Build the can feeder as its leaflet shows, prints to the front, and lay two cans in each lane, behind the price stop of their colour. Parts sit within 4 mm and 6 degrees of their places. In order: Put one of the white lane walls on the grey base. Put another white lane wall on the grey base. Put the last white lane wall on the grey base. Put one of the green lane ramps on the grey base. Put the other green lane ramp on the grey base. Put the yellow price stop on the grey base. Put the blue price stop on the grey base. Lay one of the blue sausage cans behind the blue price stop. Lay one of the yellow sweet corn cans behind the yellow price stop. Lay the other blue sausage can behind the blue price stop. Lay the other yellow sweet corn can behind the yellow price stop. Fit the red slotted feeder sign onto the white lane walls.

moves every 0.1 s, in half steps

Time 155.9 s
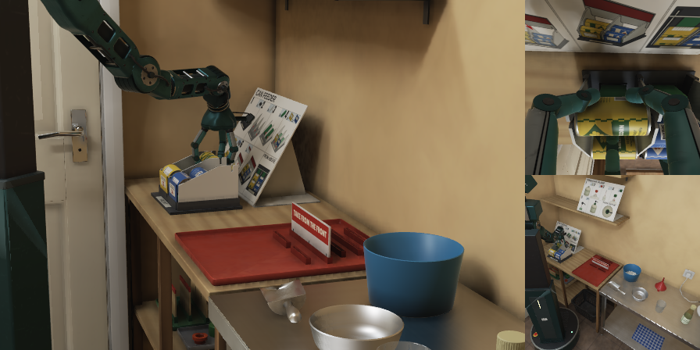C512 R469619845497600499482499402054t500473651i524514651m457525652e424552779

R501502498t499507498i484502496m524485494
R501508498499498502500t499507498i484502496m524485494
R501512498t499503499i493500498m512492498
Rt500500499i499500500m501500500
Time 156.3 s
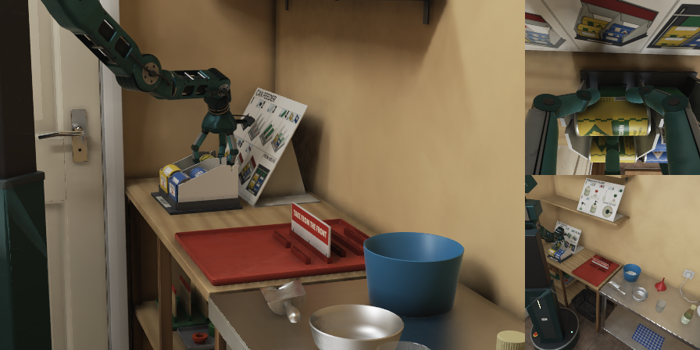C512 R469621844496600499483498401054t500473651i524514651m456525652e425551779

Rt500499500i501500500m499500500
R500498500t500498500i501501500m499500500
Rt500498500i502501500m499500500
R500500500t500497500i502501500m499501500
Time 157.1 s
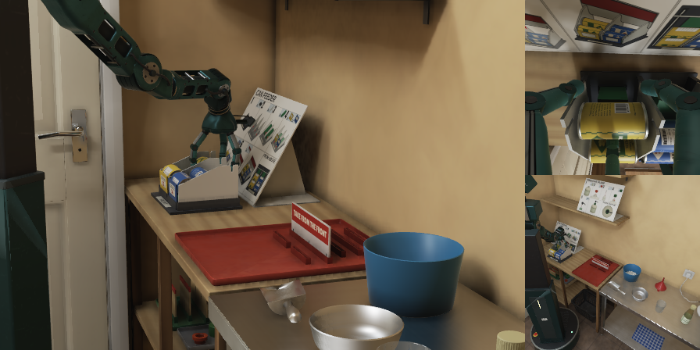C512 R469621844496600499483498401098t500448652i545526653m441534653e425551779

Ri507504500
Rt500497500
hold
R500494500
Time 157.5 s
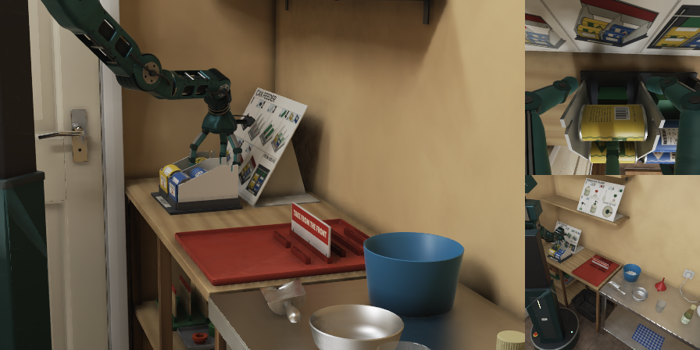C512 R469621844496600499483498401106t500443652i549528652m439535653e425551779

R500472500
R500448500
R500434500m501499500
R502430494498500499500t500501500i497498500m502499500
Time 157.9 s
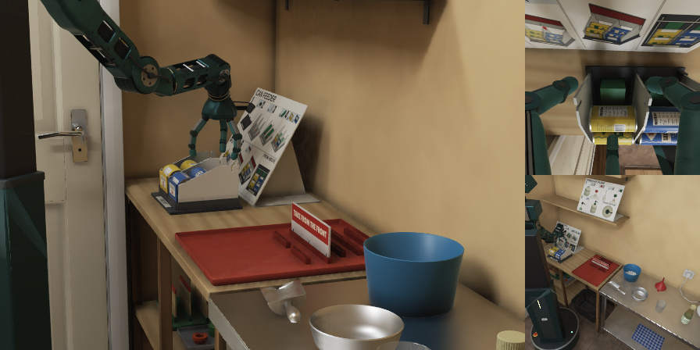C512 R469610844497600499483499401106t500443652i549528652m440535653e424552778

R517434478498500501500t500507500i492495500m507496500
R537446457495502503500t500509500i490494500m510494500
R558470429493504502500i490494500m510494500
R570492408493504502500i490494500m510494500
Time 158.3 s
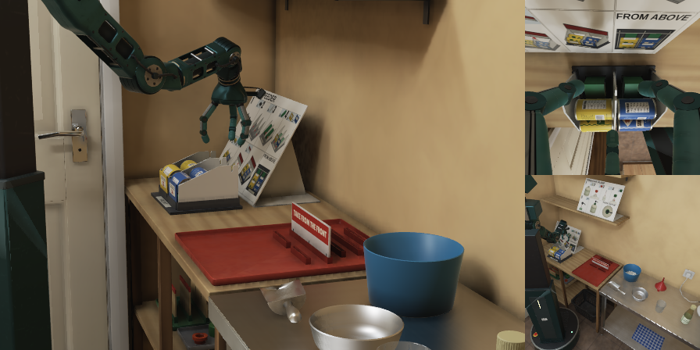C512 R478601833496600496481495402084t500451652i538522652m450529653e428552775

R573504396494504500500t500507500i490494500m510494500
R572508396494504500500t500511500i490494500m510494500
R569512397494506498500t500512500i490494500m510494500
R569514397492504498500t500512500i490494500m510494500
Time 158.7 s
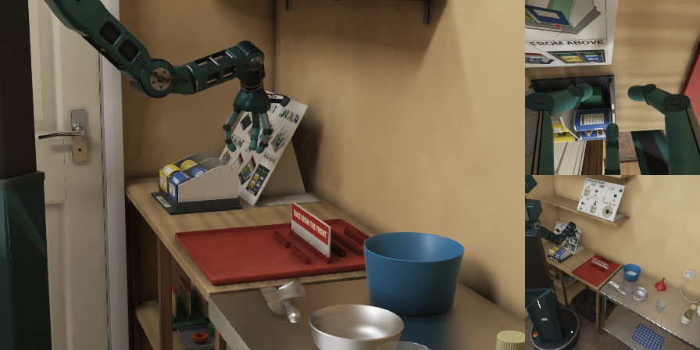C512 R492602813496600493478492403060t500462653i528516653m461523653e435552765

R565516396490502497500t500512500i496497500m511494500
R564514393491500495500t500511500i496498500m511494500
R559514390491498495500t500505500m511494500
R555512389491498495500t500504499i494497498m505497499
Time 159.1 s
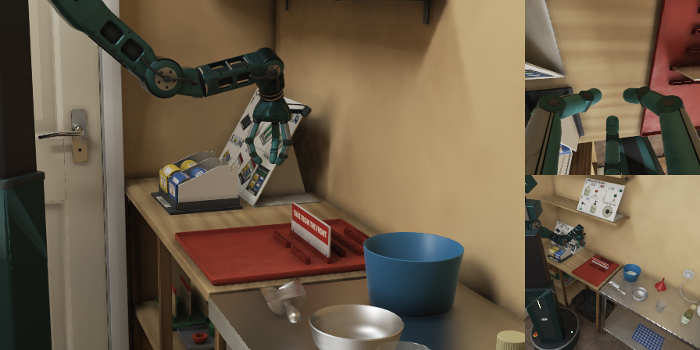C512 R505605789498599487478486403037t500475653i522512653m474515653e441551756

R552512386491498493500t500514494i482489491m517490492
R550510385491496493500t500501500i501500500m504498500
R544508384492496491500t500505498i494497497m509495497
R542506383491496489500t500493503i509505504m496503503
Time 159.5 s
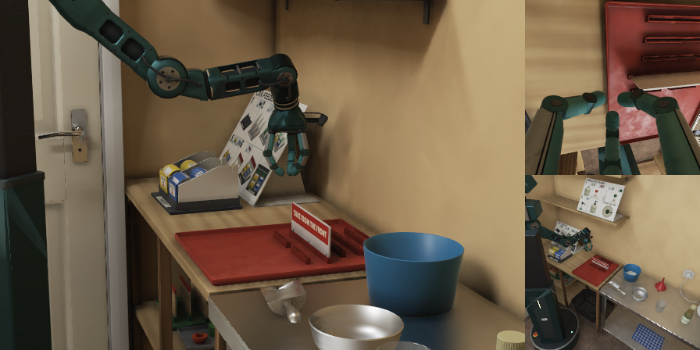C512 R517608761504598480479481404018t500481650i513508649m484509650e445550745

R538508382491496489500m496502502
R536508381493496488500i507504503
R534508381494496486500
R529512384492496483500
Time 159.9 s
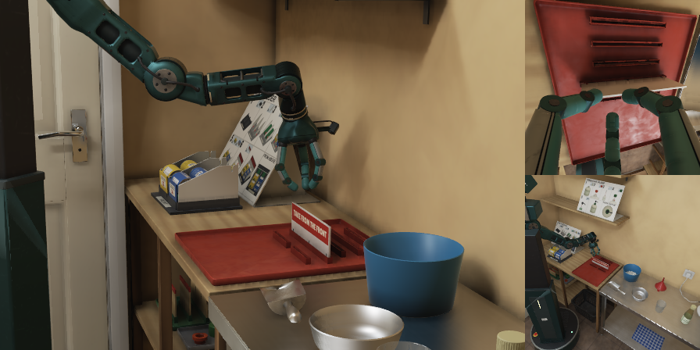C512 R525610735514596475480478404031t500476652i520512652m480512652e447550734

R523522398492498483500
R514536421493498488500
R506546456496498493500
R502550486497500495500
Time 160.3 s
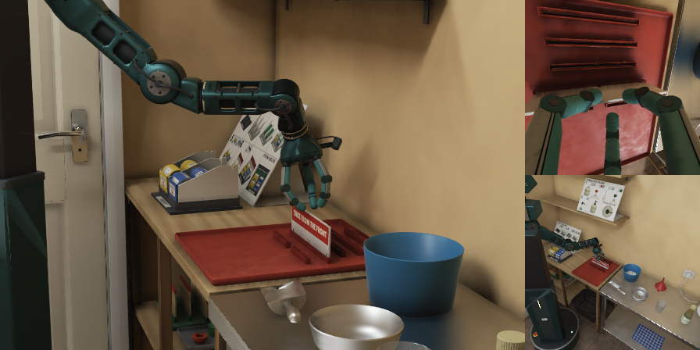C512 R527618721522593472480476405031t500476652i520512652m479512652e446550727

R500548500
R499538502
R499520502
hold
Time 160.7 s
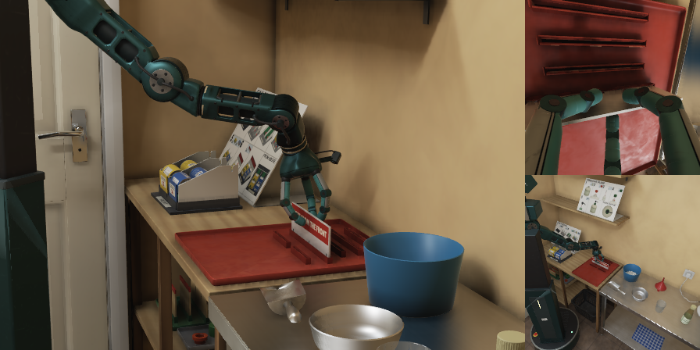C512 R527624721523593471479476405031t500476652i520512652m479512652e447549727

hold
hold
hold
hold
R499500498502500501500t500501500i499500500m501500500
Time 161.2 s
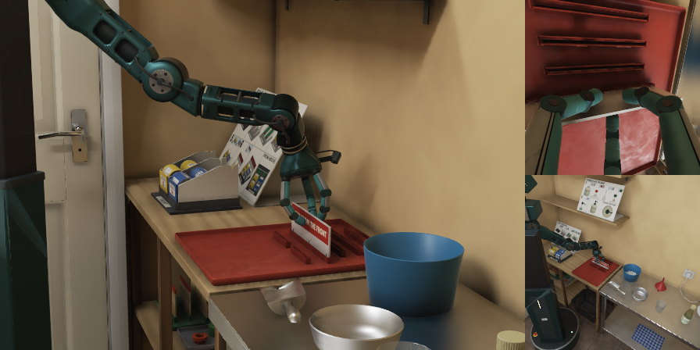C512 R527624721523593472479476405031t500476652i520512652m480512652e447549727

R497500497t500504498i495497498m505497498
Rt500502500i499499500m501499500
Rt500504501i497498501m503498501
Ri498499501
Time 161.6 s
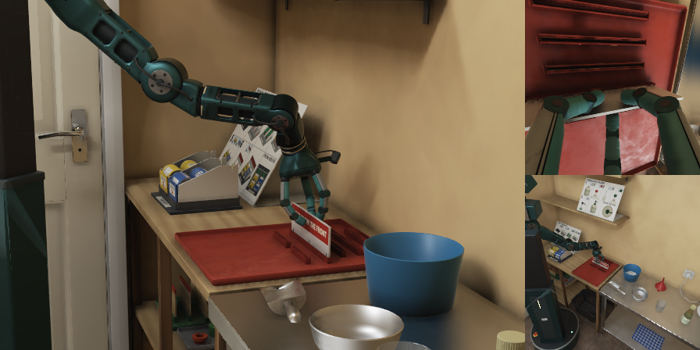C512 R527624721523593472479477405024t500480653i518510653m482510652e447550726

Rt500504500i496498500m503498500
Rt500506500i495497500m505497500
hold
Rt500505500i496498500m504497500
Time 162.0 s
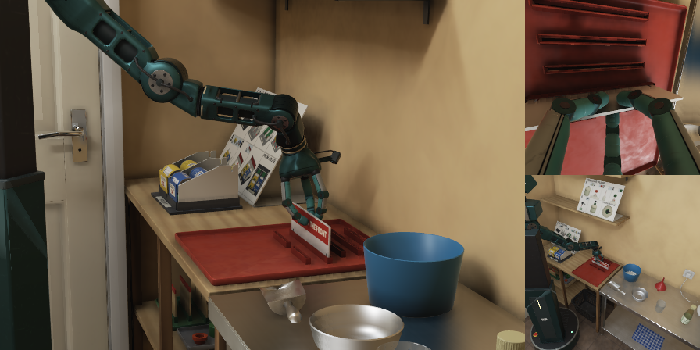C512 R527624721523593472479477405014t500485653i513508653m486508653e447550726

Rt500506500i495497500m505497500
Rt500506500i495497500m505497500
Rt500506500i495497500m501499500
Rt500506499i494497499
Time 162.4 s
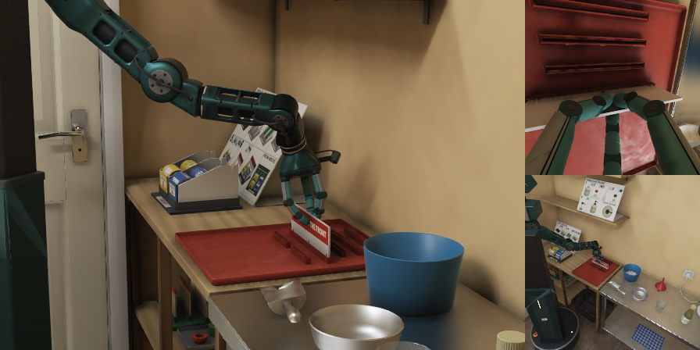C512 R527624721523593472479477405006t500491654i509505653m489507654e447549726

Rt500504498i496498498m506496497
Rt500508495i491495494m513492493
Rt500512492i485492489m519489489
Rt500514492i484491489m520489488
R500494500
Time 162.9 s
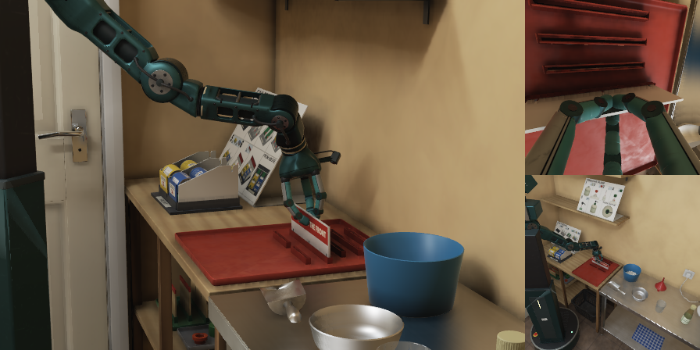C512 R527624721522593472479477405001t500493652i506504652m490506653e447550726

R500476500t500513493
R499456504
R495440524499500504500
R490434549498500508500
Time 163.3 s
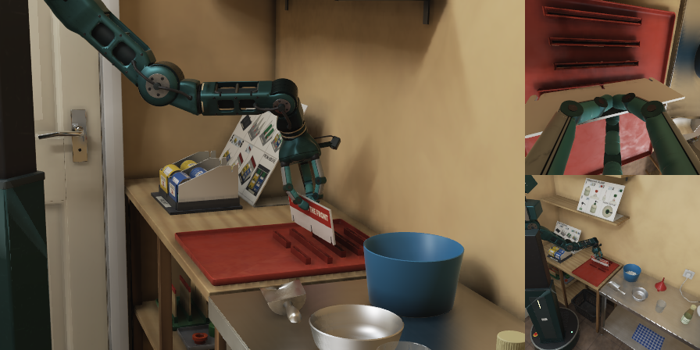C512 R526614724521594472480476405001t500493652i506504652m490506653e445552728

R479444581497500510500
R465460607497502512500t500512493
R458470617495502511500
R458472619495502509500
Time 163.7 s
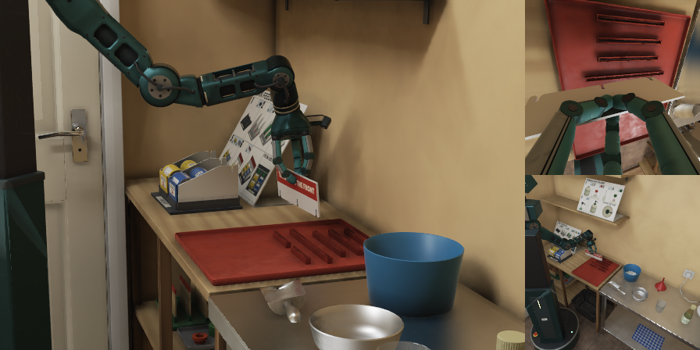C512 R519606746514594469481472406000t500493652i506504652m490506653e443554738

R454474618495502509500
R450474615496502507500
R448472614496502505500
R448472614
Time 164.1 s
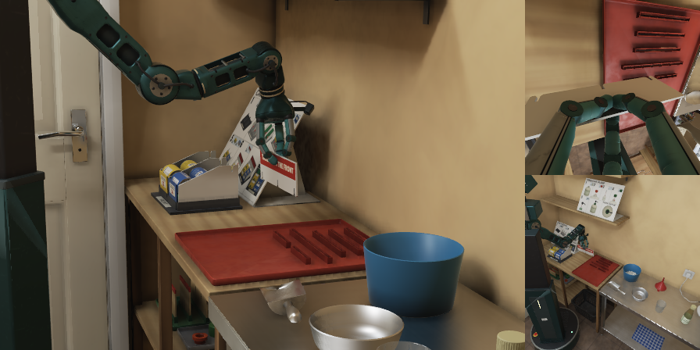C512 R510601768509594467481469407000t500493652i506504652m490506653e439554751

R447472614499500504500
R445472613
R443472611
R439470610500500500500
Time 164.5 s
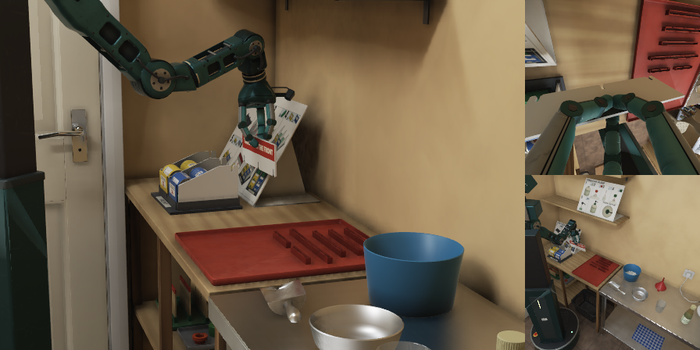C512 R498595793508594466481468407000t500493652i506504652m490506653e435553763

R438470607501500498500
R436472607501500496500
R432474605503500497500
R430476600503500497500
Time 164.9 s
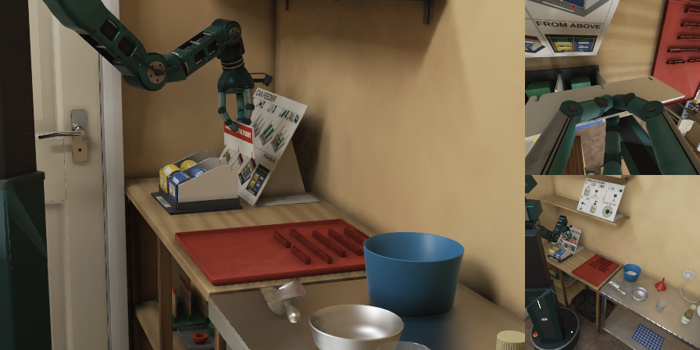C512 R483588819510594467481469407000t500493652i506504652m490506653e430550776

R433486589502500499500
R442496573502500499500
R460512545502500499500
R479524521
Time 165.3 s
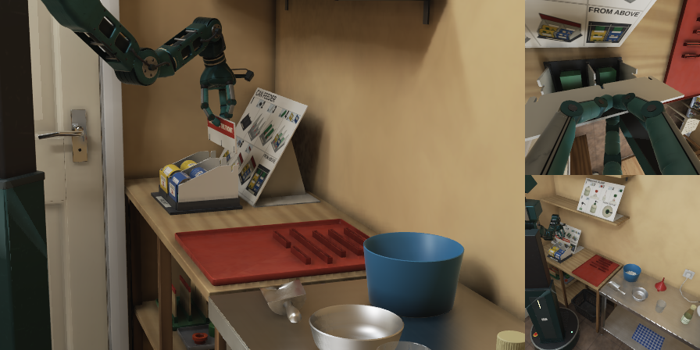C512 R472589832511594468480470407000t500493652i506504652m490506653e424548784

R492520506
hold
hold
hold
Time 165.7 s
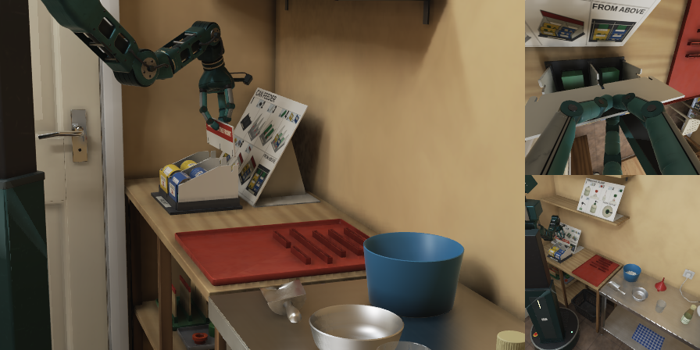C512 R472591832511594468480471407000t500493652i506504652m490506653e423548784

R502512501499502504500
R504524499498504508500
R506526500500506508500
R506522500500504506500
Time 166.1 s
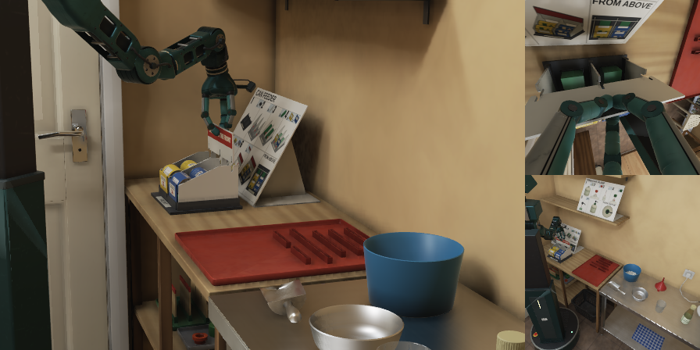C512 R472595832506594467479469407000t500493652i506504652m490506653e424547784

R502520501
R500518500
R498512499
hold
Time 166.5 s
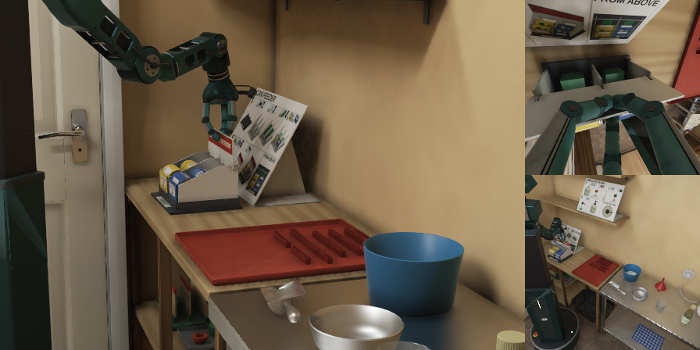C512 R473599832505594467479468407000t500493652i506504652m490506653e425547784

hold
hold
R500508500
R500516500
R498518499
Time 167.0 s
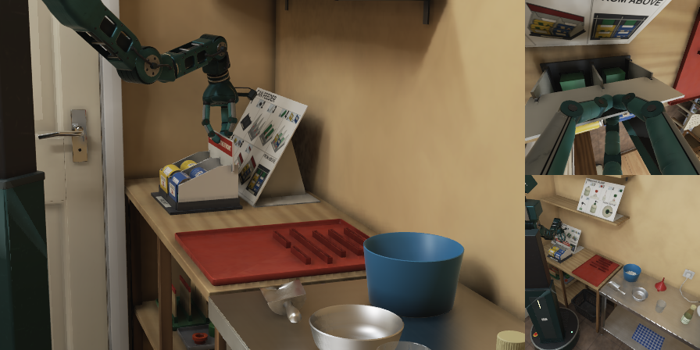C512 R473600832505594467479468407000t500493652i506504652m490506653e425547784

R499516502499502502500
R499512502
hold
hold
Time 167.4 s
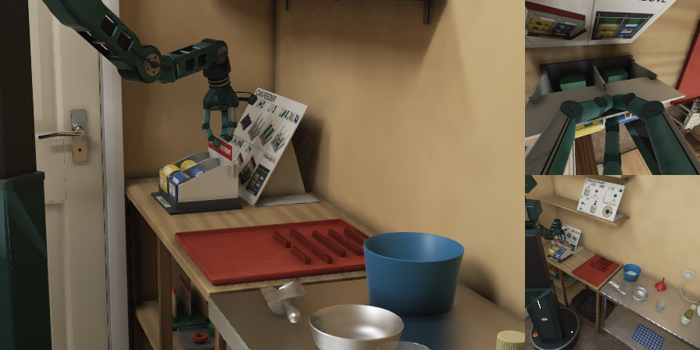C512 R473603833504594466478468408000t500493652i506504652m490506653e425546784

hold
R501506498
R500514500t500509495i489493493m514492492
R500512500t500503499i496498498m505497498
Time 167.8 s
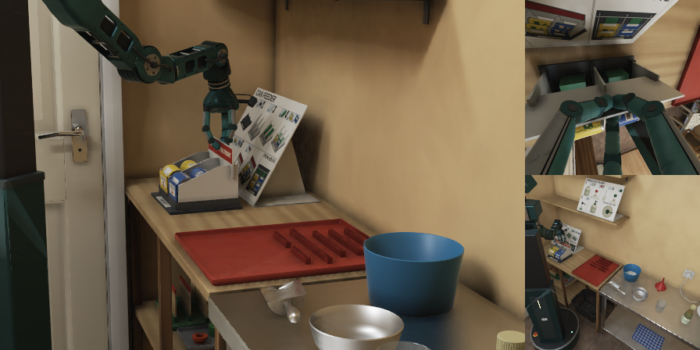C512 R473605832504594466478468408001t500493652i506504652m489506653e425546784

R500506500t500499500i501500500m499500500
Rt500499500i501501500
Rt500498499i501501499m499501499
Rt500498499i502501499m499501499
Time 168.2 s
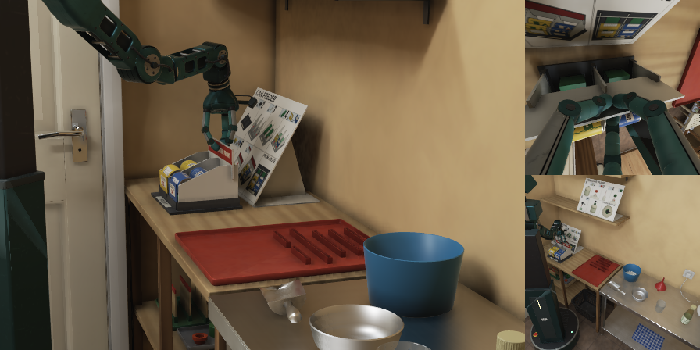C512 R473605832504594467478468408006t500491652i508505652m487507654e425546784

Rt500493500i505503500m496502499
Rt500490500i509505501m493504499
Rm496503500
Rm499501500
